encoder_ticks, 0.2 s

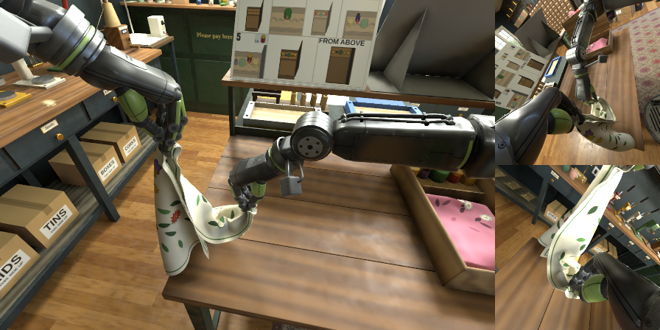R joints 102 33 -102 106 100 -44 -4, 441 21 140, 1 0 -100, 27 96 1, 0, tips 16 41 124, 22 49 125, 4 48 126, -13 47 122, -27 49 109. L joints 126 53 -92 110 121 -70 -3, 394 149 336, 1 0 -100, -44 90 -1, 0, tips 13 -54 120, 21 -47 124, 1 -55 128, -13 -47 122, -28 -49 109. Torso joints 357. Base. Head 0 40. Camera 108 27 538, 76 -1 -65, 0 -100 2
3204,2425,892,3255,3188,1548,2005,0,16,41,124,22,49,125,4,48,126,-13,47,122,-27,49,109,3486,2646,997,3296,3428,1247,2013,0,13,-54,120,21,-47,124,1,-55,128,-13,-47,122,-28,-49,109,357,0,0,2048,2048,2504

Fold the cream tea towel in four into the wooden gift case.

3253,2462,879,3290,3196,1541,2050,0,18,70,110,19,34,117,5,40,120,-13,47,122,-27,49,109,3501,2637,981,3294,3435,1257,2015,0,19,-73,110,20,-36,118,5,-41,121,-13,-48,122,-28,-49,109,357,0,0,2048,2048,2504
